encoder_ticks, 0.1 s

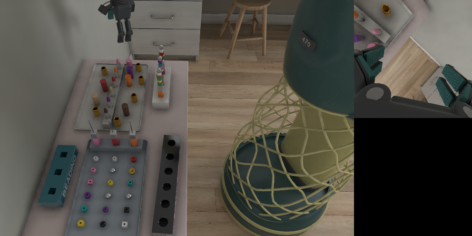R joints 140 19 -19 119 -71 -9 39, 610 -523 138, 15 -22 -96, 5 -97 24, 112. Torso joints 672. Camera 716 446 796, -20 -57 -79, -94 34 0
3637,2263,1832,3403,1237,1940,2492,112,672

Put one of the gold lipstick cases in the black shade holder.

3645,2315,1889,3378,1300,1862,2433,112,672
